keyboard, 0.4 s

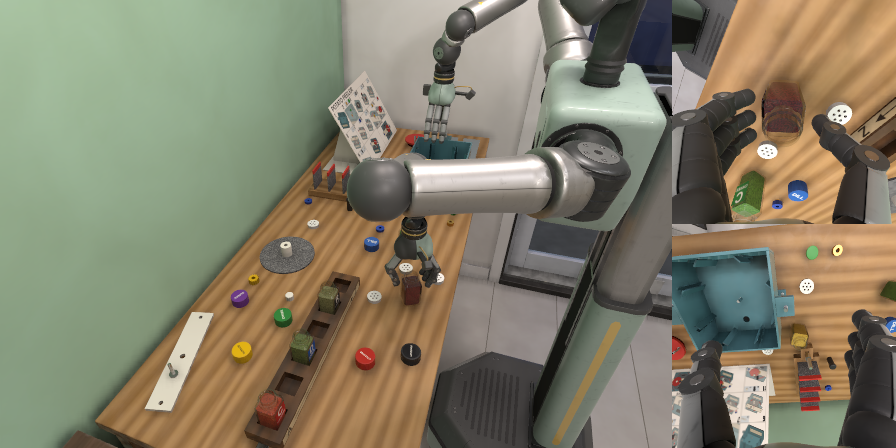R 293 589 1264, -1 100 0, -37 0 -93, 126, tips 0 -75 145, 23 74 147, 0 74 147, -23 74 147. L 151 777 788, 1 100 -1, -99 1 -15, 57, tips 0 38 145, 23 -36 146, 0 -37 147, -23 -36 146. Base. Camera 859, -3 60 80, 100 5 0

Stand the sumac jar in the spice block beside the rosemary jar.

L> d1 f7 q1
